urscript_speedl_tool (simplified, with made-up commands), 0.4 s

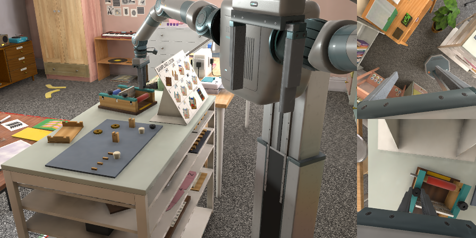R -216 596 1953, 0 100 0, -33 0 -94, 27. L 139 202 606, 0 100 0, -45 0 89, 128. Base. Camera 698, -1 38 92, 100 2 0

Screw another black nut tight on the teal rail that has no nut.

right: speedl(in_tool([-0.003, 0.001, 0.005, 0.00, 0.00, -1.17]), a=5)
right: rq_move(175)
left: speedl(in_tool([0.000, 0.000, 0.000, 0.00, 0.00, 0.00]), a=5)
left: rq_move(0)
set_base([0.000, 0.000, 0.000])
